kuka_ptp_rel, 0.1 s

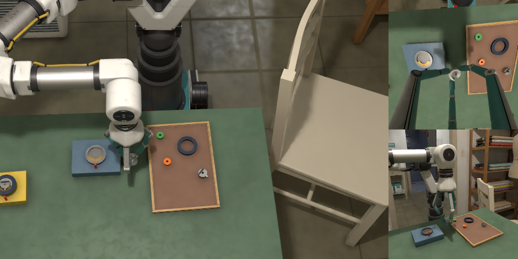R joints 103 42 -89 133 96 -91 32, 459 -80 83, 0 0 -100, 51 86 0, 30, tips 0 -16 198, 22 9 199, -22 9 199. Torso joints 251. Camera 1137 -8 1550, -46 6 -89, 3 100 5

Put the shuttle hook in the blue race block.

PTP_REL {A1 0.08, A2 2.10, A3 -0.11, A4 1.34, A5 0.00, A6 -0.06, A7 6.68}
GRIP(15.4)
